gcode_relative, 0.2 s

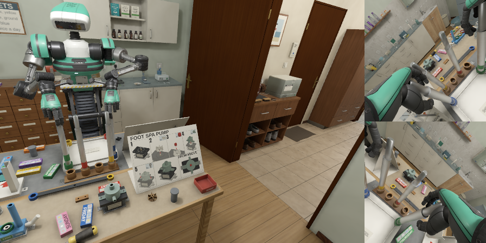R 567 -140 318, -1 -1 -100, 99 13 -1, 40, tips 15 19 125, 24 74 125, 6 74 126, -10 40 66, -22 39 59. L 569 102 319, 0 0 -100, -97 25 0, 41, tips 15 -19 124, 24 -75 125, 6 -75 125, -10 -40 66, -22 -39 60. Base. Camera 1572 -29 772, -77 46 -44, 48 87 8

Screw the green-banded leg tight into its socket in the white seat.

T1 G91 G1 X0.0 Y0.6 Z-0.3 A0.0 B-0.2 C21.6 S40.5
T2 G91 G1 X0.1 Y0.0 Z0.3 A-0.2 B0.0 C21.5 S40.8
